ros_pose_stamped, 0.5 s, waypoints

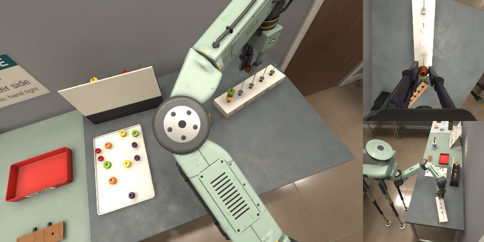R 728 -186 1040, 0 0 -100, -97 -24 0, 23. Base. Camera 382 125 1486, 48 -8 -88, -34 -94 -10
pose: {position: {x: 0.7280, y: -0.1858, z: 1.0404}, orientation: {x: -0.786, y: 0.618, z: 0.001, w: 0.000}}
gripper: {position: 0.0231}
base: {forward: 0.0000, left: 0.0000, turn_left: 0.000}

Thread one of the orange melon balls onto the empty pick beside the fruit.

pose: {position: {x: 0.7267, y: -0.1822, z: 1.0047}, orientation: {x: -0.786, y: 0.618, z: 0.001, w: 0.000}}
gripper: {position: 0.0208}
base: {forward: -0.0001, left: 0.0001, turn_left: 0.000}
